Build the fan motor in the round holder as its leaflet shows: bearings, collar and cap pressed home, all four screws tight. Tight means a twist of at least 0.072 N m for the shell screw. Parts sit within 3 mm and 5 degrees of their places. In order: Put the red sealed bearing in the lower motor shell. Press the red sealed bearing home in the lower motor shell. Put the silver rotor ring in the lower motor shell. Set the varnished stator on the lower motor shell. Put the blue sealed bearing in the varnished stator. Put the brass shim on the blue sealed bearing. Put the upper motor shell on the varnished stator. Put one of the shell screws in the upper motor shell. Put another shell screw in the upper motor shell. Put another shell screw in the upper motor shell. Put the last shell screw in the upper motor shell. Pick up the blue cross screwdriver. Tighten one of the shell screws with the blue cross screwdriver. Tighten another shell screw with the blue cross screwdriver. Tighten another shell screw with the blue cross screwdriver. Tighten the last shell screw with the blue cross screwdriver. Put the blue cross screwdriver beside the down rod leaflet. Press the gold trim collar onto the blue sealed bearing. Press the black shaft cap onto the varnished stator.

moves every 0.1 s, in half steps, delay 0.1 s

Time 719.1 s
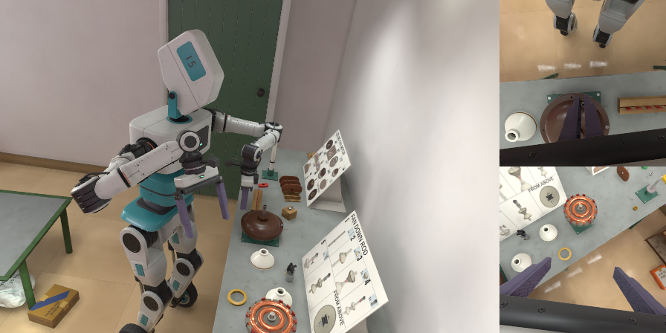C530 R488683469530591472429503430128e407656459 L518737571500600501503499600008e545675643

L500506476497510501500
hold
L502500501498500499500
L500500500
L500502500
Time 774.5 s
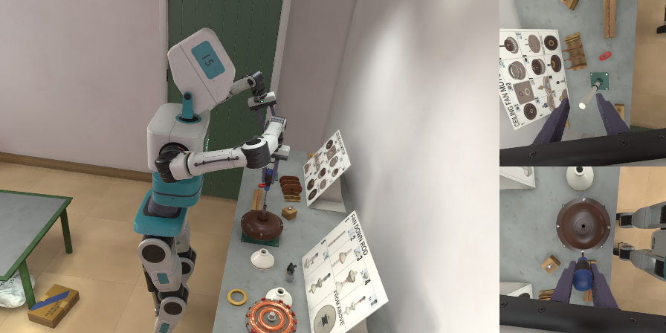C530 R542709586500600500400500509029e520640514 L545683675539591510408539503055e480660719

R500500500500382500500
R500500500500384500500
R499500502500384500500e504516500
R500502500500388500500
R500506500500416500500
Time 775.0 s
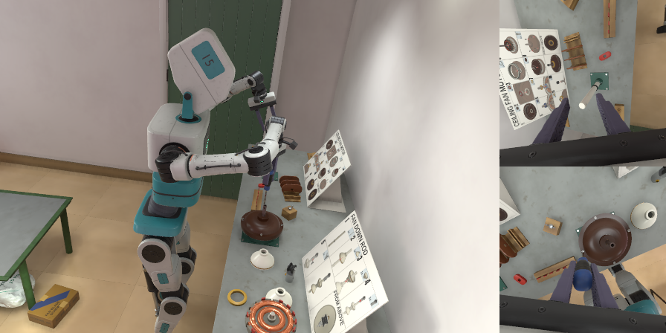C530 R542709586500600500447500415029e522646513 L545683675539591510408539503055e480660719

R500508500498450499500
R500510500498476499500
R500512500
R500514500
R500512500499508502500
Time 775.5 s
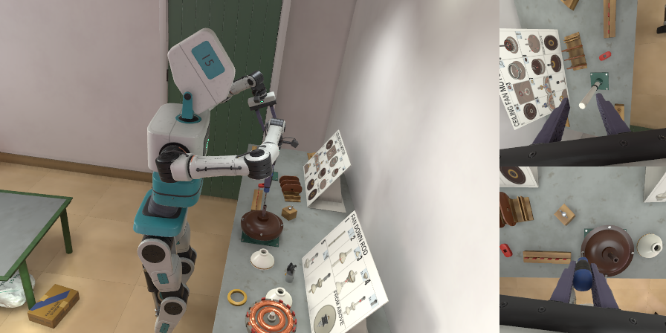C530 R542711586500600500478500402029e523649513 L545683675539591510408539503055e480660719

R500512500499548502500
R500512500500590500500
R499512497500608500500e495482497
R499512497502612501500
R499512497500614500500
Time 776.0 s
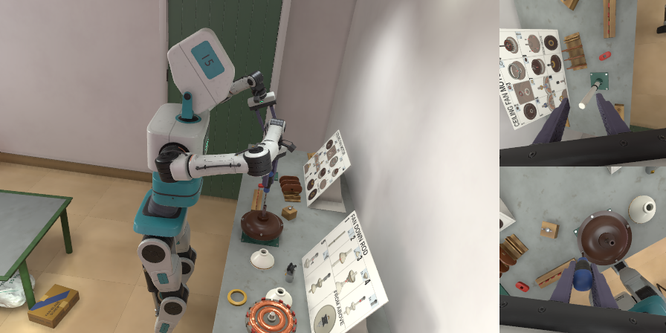C530 R542711586500600500424500435029e522647514 L545683675539591510408539503055e480660719

R500512500500616500500
R500512500499616502500
R500512500500614500500
R498512499500614500500e493480501
R498512499500614500500e491478500
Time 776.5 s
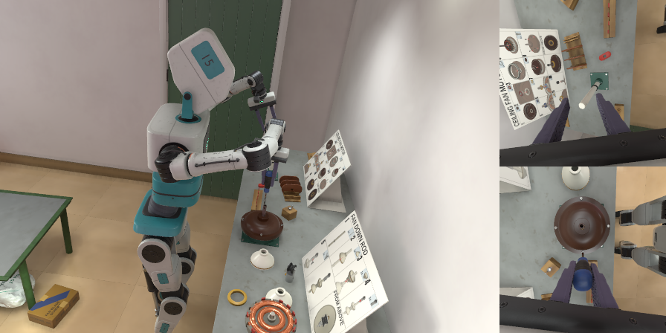C530 R542711586500600500407500536029e521642514 L545683675539591510408539503055e480661719

R498512499500614500500e492480503
R498512499500614500500e494482504
R500512500499614502500e493480506
R500512500499614502500
R498512499500614500500
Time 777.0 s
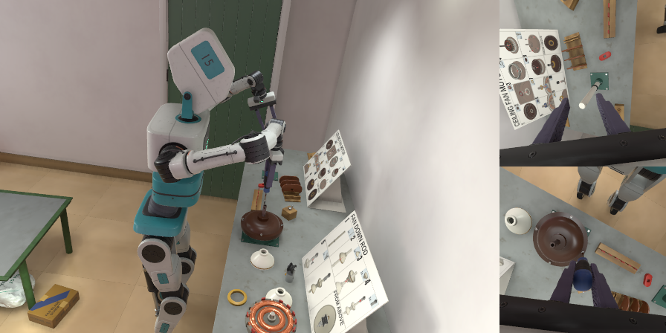C530 R542711586500600500486500599029e518636515 L545683675539591510408539503055e480660719

R498512499500614500500
R498512499499614502500
R499512502499614502500
R497512501499614502500
R497512501500614500500e483470517
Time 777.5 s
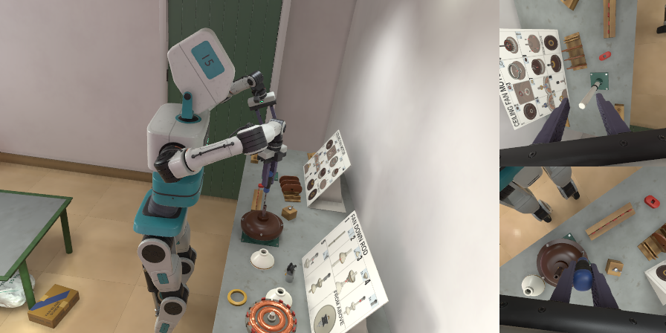C530 R541711586500600500579500561029e515629517 L545683675539591510408539503055e480660719

R498512499500614500500e483468518
R500512500499608502500e484474519
R500512500499568502500
R500512500499526502500
R498512499
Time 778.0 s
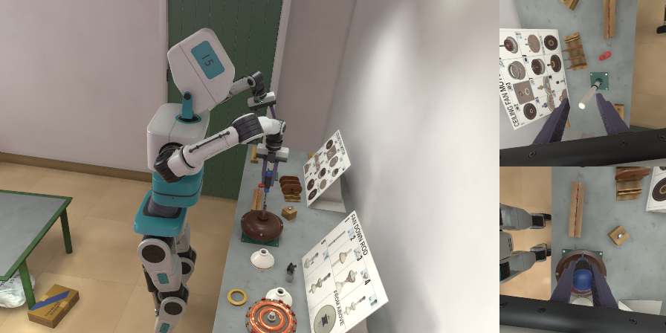C530 R541711586500600500599500483029e511622521 L545683675539591510408539503055e480661719

hold
R498510499
R498498499
R498488499499498502500
R498482499500484500500
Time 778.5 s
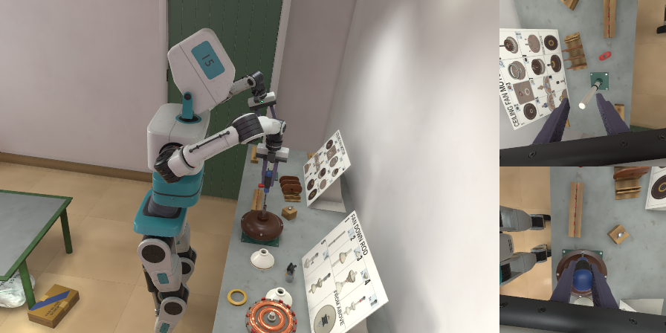C530 R541711586500600500598500482029e511621521 L545683675539591510408539503055e480661719

R499486502500464500500
R500494500500432500500
R502500501502400501500
R501502498502386501500
R501500498500384500500
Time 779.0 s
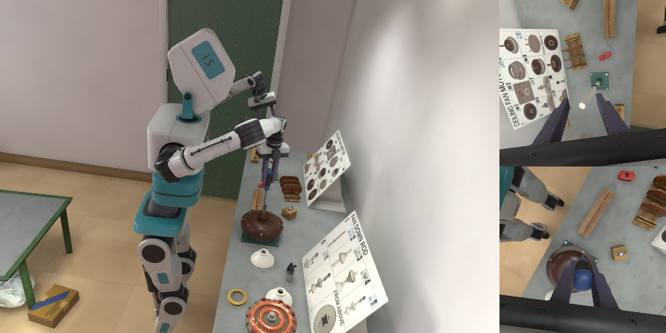C530 R541709586499600500591500542029e513625518 L545683675539591510408539503055e480660719

R500500500500384500500
R500500500500384500500
R500500500500384500500
R500500500500382500500
R500500500500382500500e508520493
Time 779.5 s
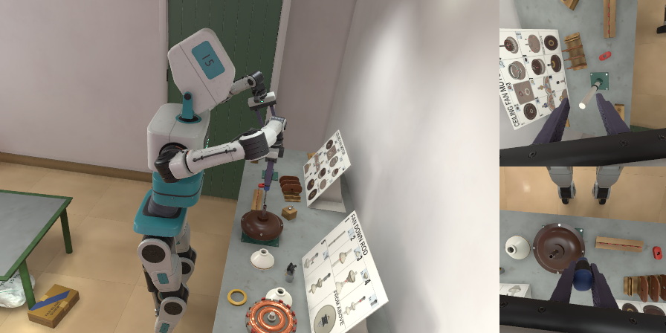C530 R541709586500600500504500600029e517633515 L545683675539591510408539503055e480660719

R500500500502384501500
R500500500500384500500
R500500500500382500500
R500500500500382500500
R500500500500384500500
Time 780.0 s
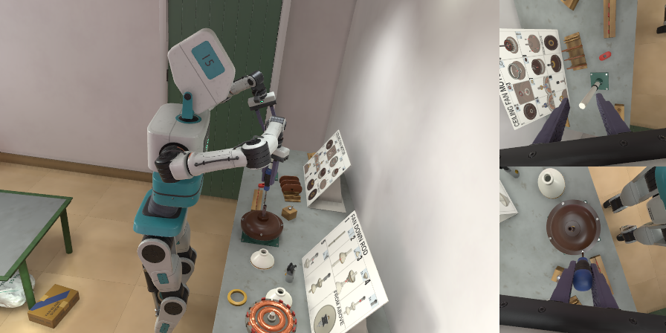C530 R541709586500600500412500548029e520640514 L545683675539591510408539503055e480661719

R500500500500384500500e505516498
R500500500500382500500
R502500501500382500500
R502500501499384502500
R500500500499384502500
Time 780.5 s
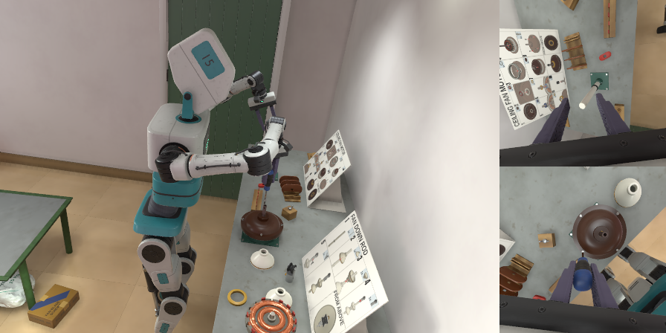C530 R542709586500600500418500443029e522646513 L545683675539591510408539503055e480660719

R499502502500388500500
R499506502500416500500e501506498
R500508500500448500500
R500510500500476500500
R500512500
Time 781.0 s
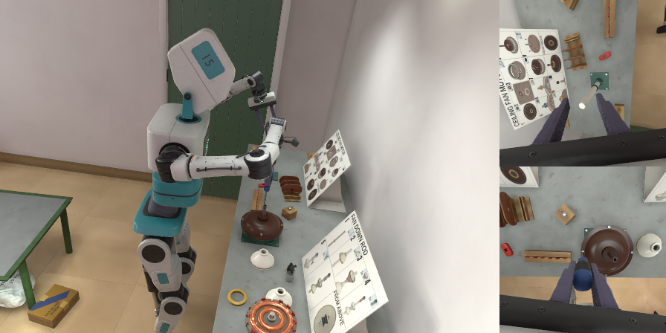C530 R542710586500600500481500402029e523649513 L545683675539591510408539503055e480661719

R500514500
R498512499500508500500
R498512499500546500500
R500512500500590500500
R501512498499610502500
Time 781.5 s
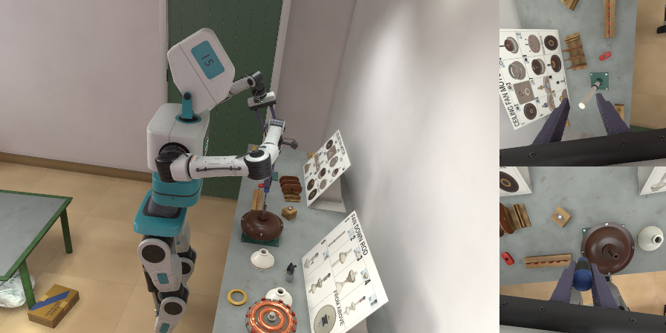C530 R541711586500600500459500409029e523649513 L545683675539591510408539503055e480660719

R501512498502614501500
R499512497500614500500
R500512500500614500500
R500512500499614502500e496484500
R501512498499614502500e494482499
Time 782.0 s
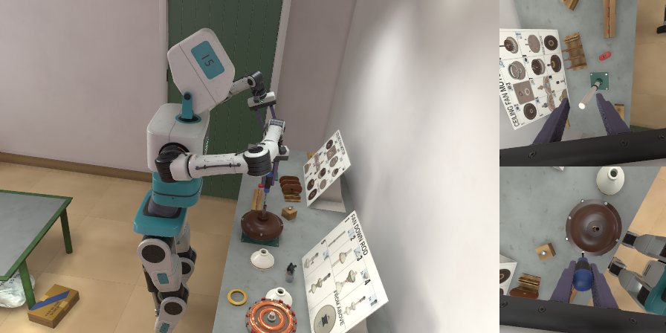C530 R542711586500600500400500491029e522646513 L545683675539591510408539503055e480661719

R498512499500614500500e494484499
R498512499500614500500e494484499
R498512499500614500500
R498512499500614500500
R498512499500614500500
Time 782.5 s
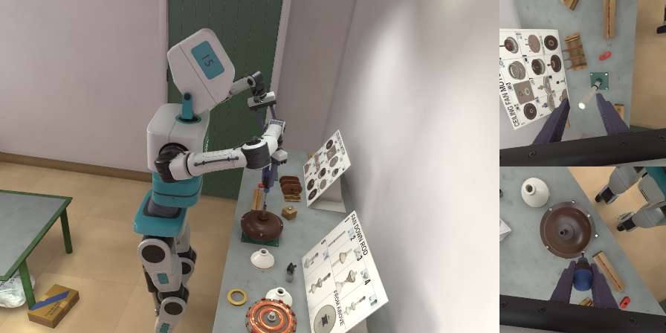C530 R541712586500600500443500582029e520640514 L545683675539591510408539503055e480661719

R500512500501614503500
R500512500501614503500
R497512501499614502500e491474509
R497512501500614500500
R497512501500614500500
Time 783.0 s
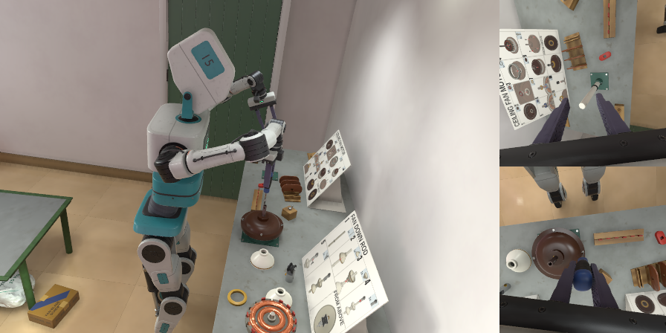C530 R541712586500600500544500590029e518634515 L545683675539591510408539503055e480660719

R500512500499614502500
R500512500501614503500
R500512500500614500500
R499512502500608500500
R499512502500568500500
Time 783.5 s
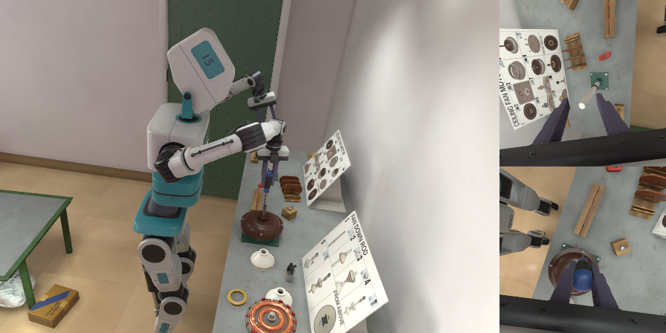C530 R541712586500600500600500506029e514627518 L545683675539591510408539503055e480660719

hold
hold
R500512500501502503500
hold
hold
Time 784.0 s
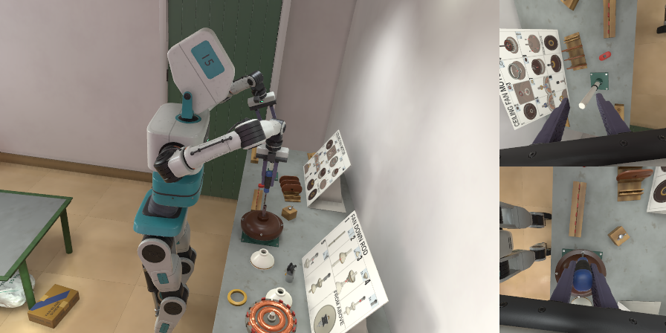C530 R542712586500600500599500486029e513625519 L545683675539591510408539503055e480660719

R498498499
R498488499500498500500
R498482499500486500500
R500486500500466500500
R500494500500434500500
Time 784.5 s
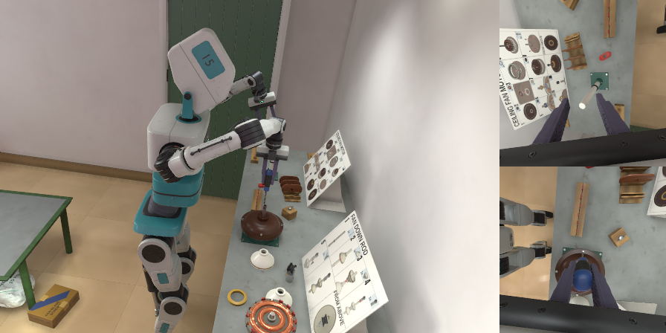C530 R541709586500600500600500494029e513625518 L545683675539591510408539503055e480660719

R500500500500408500500
R500500500500396500500
R500500500500392500500
R500500500500392500500e510522493
R501500498500392500500
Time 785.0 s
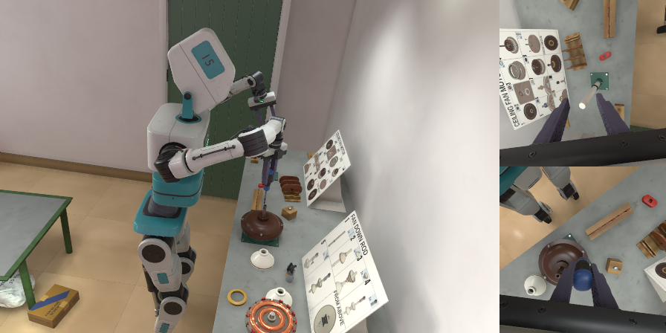C530 R541709586500600500567500574029e516631516 L545683675539591510408539503055e480660719

R501500498500392500500
R500500500500392500500
R500500500500392500500
R500500500500392500500
R500500500500392500500
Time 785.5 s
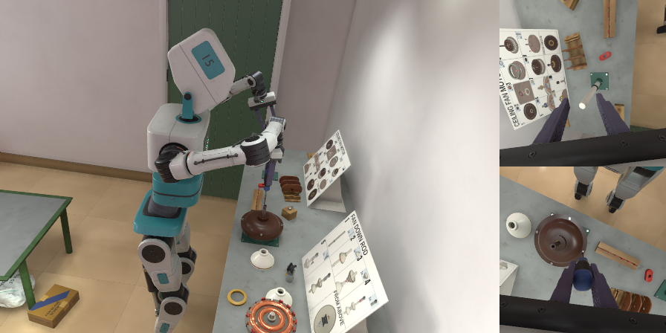C530 R541709586500600500471500596029e519637514 L545683675539591510408539503055e480661719

R500500500500392500500e507518499
R502502501500392500500
R502502501500398500500
R500506500499424502500
R500508500499452502500
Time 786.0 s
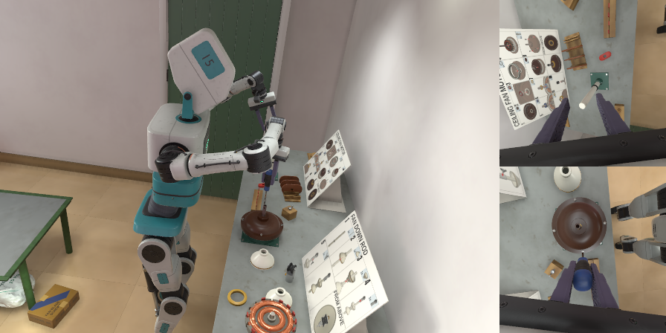C530 R542709586500600500405500530029e521643513 L545683675539591510408539503055e480660719

R500510500500476500500
R500512500
R500514500
R498512499500508500500
R498512499500544500500
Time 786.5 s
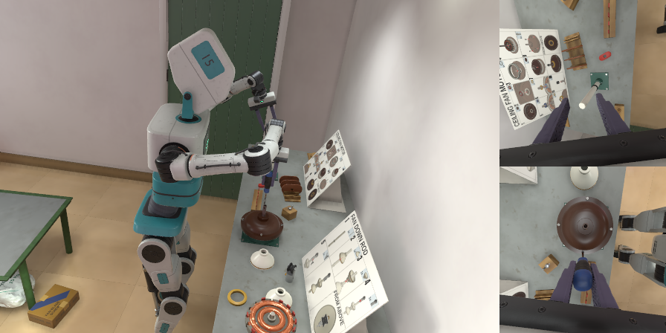C530 R542712586500600500401500515029e522646513 L545683675539591510408539503055e480660719

R500512500500586500500e496486500
R500512500499606502500e494480504
R500512500500610500500
R498512499500610500500
R498512499500610500500
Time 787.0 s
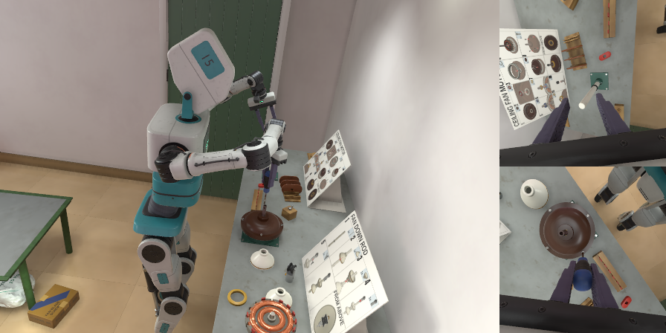C530 R541712586500600500445500583029e520641514 L545683675539591510408539503055e480661719

R498512499500610500500
R500512500500610500500
R500512500499610502500
R500512500499612502500e489474508
R498512499500612500500
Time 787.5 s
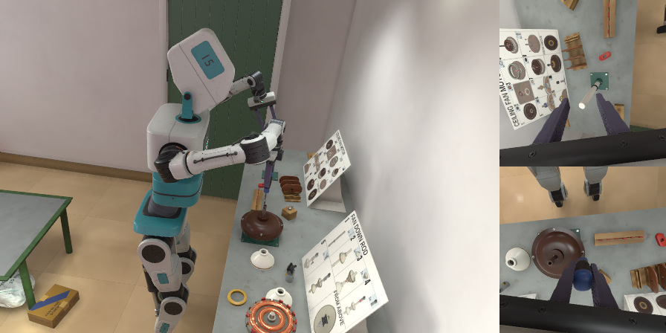C530 R541712586500600500541500591029e519637515 L545683675539591510408539503055e480661719

R498512499500604500500
R500512500500568500500
R500512500
hold
hold
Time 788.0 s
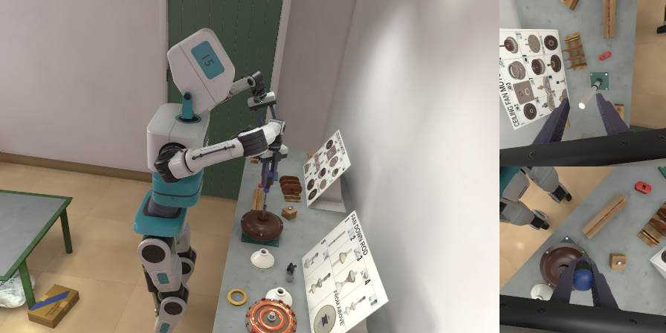C530 R541712586501600500585500553029e516631516 L545683675539591510408539503055e480661719

R500508500501500503500
R500504500501494503500
R498492499500494500500
R498480499500490500500
R504480500500452500500
R512488497500410500500
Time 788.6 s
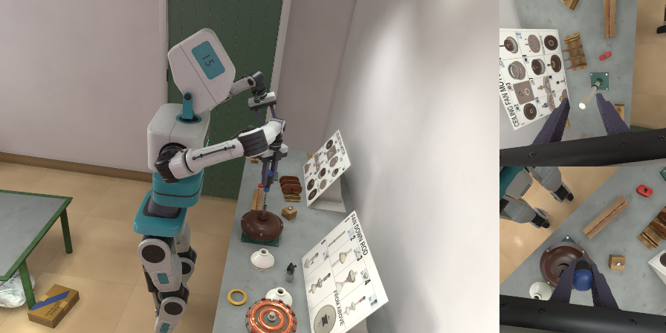C530 R541710586500600500582500558029e516631516 L545683675539591510408539503055e480661719

R523492493499390502500
R533488491500386500500
R539486487500386500500
R542484480500386500500
R542484471500386500500
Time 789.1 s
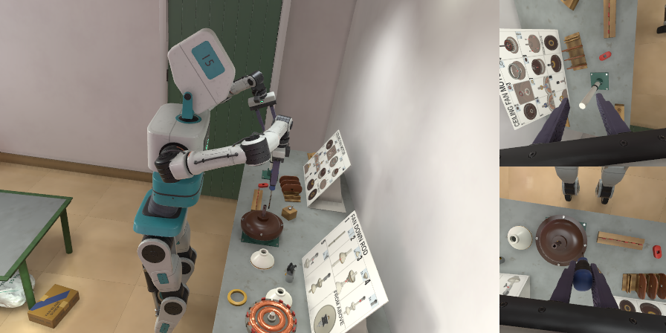C530 R548706584500600500498500600029e519638515 L545683675539591510408539503055e480661719

R543484465501386498500
R537488458501386498500e501514478
R533490454500386500500e498512475
R525492452500386500500e498512472
R517496455500386500500
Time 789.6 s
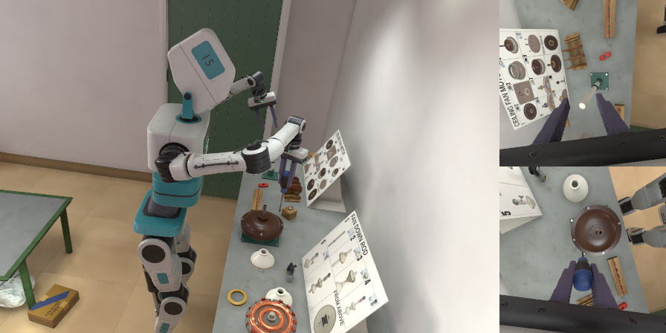C530 R559702574500600500411500546029e520643510 L545683675539591510408539503055e480660719

R510498460500386500500
R505498467498386499500
R503498475498386499500
R499500484499394502500
R499500493499434502500
